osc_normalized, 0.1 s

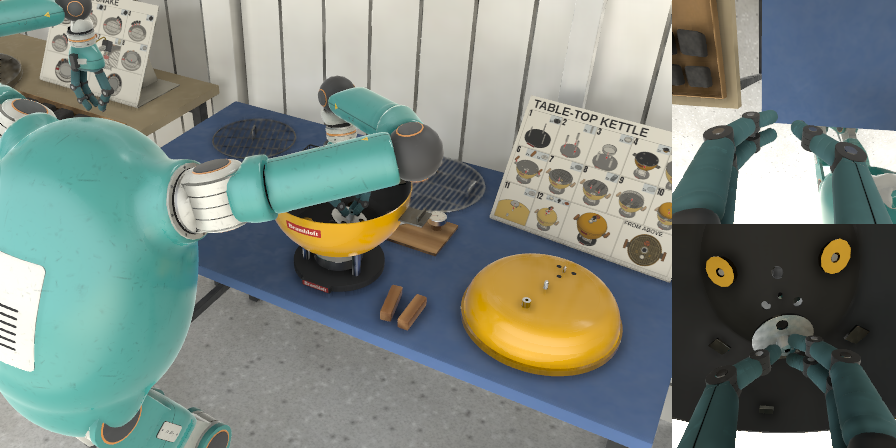R 390 -304 168, -15 -21 -97, 85 -53 -2, 5, tips 0 -11 144, 12 12 147, -12 10 146. L 370 368 251, 0 -1 -100, 2 -100 1, 14, tips 0 16 145, 12 -15 146, -12 -15 146. Base. Camera -687 -912 987, 71 42 -57, 51 -86 -1

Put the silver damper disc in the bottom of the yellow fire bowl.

[0.000, 0.001, -0.003, 0.000, 0.000, 0.000, 1.00, 0.000, -0.015, 0.009, 0.000, 0.000, 0.000, 0.000, 0.008, 0.004, 0.000, 0.000, 0.000, 0.000, 0.000, 0.000, 0.77, 0.000, 0.000, 0.000, 0.000, 0.000, 0.000, 0.000, 0.000, 0.000, 0.000, 0.000, 0.000]
